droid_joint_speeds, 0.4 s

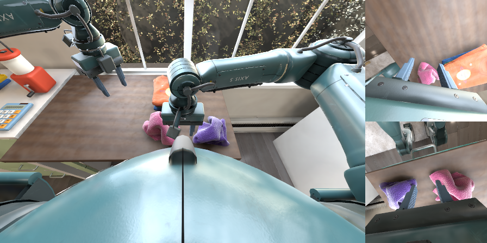R joints 90 17 -92 118 -90 88 -79, 315 1 879, -1 1 -100, 1 100 1, 48. L joints 113 51 -106 105 -75 89 104, 445 236 963, -1 0 -100, 80 -61 -1, 60. Torso joints 321. Base. Head 0 54. Camera 102 0 1239, 58 0 -81, 0 -100 0

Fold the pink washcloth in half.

[-0.05, -0.04, -0.05, -0.04, -0.07, -0.03, -0.01, 0.57, 0.00, 0.00, 0.00, 0.00, 0.00, 0.00, 0.00, 0.45, 0.000, 0.000, 0.000, 0.000, 0.00, 0.00]
